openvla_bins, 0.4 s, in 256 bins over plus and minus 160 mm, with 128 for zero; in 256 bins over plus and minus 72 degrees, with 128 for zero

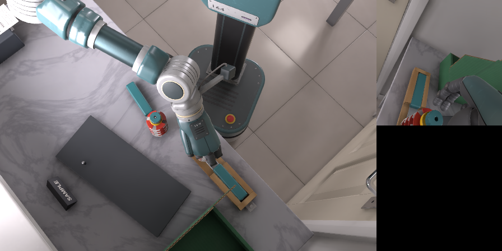R 42 44 855, 1 25 97, 42 88 -23, 42, tips 15 18 124, 24 75 126, 6 75 126, -10 40 65, -21 38 57. Camera 981, -1 -25 -97

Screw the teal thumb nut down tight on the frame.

128 129 128 128 122 102 113 128 128 128 128 128 128 128 128 128 128 128 129 128 129 129
